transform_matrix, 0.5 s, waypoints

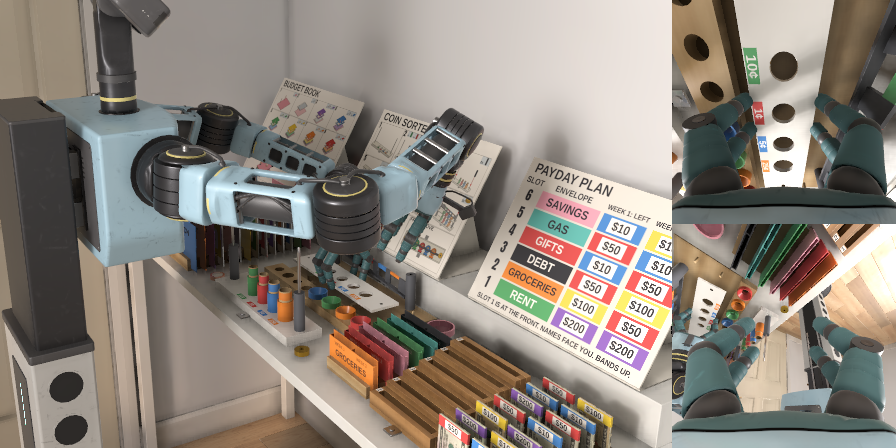R 438 -291 252, -27 33 -90, -77 -64 0, 59, tips 19 -38 131, 19 38 131, -19 38 131, -19 -38 131. L 539 53 38, 0 0 -100, 100 0 0, 62, tips 19 38 131, 19 -39 131, -19 -39 131, -19 39 131. Base. Camera -395 -1441 788, 49 80 -34, 85 -52 0
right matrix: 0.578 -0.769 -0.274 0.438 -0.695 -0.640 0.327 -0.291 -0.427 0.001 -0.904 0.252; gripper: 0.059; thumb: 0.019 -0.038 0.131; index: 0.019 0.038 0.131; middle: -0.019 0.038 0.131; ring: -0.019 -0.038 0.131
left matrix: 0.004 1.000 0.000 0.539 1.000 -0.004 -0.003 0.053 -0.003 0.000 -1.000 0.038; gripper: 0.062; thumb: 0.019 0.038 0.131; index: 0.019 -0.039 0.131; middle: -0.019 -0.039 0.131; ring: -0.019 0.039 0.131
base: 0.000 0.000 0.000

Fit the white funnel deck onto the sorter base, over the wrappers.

left matrix: 0.005 1.000 -0.001 0.419 1.000 -0.005 -0.002 0.058 -0.002 -0.001 -1.000 0.190; gripper: 0.047; thumb: 0.019 0.016 0.127; index: 0.019 -0.005 0.123; middle: -0.019 -0.004 0.123; ring: -0.019 0.004 0.122
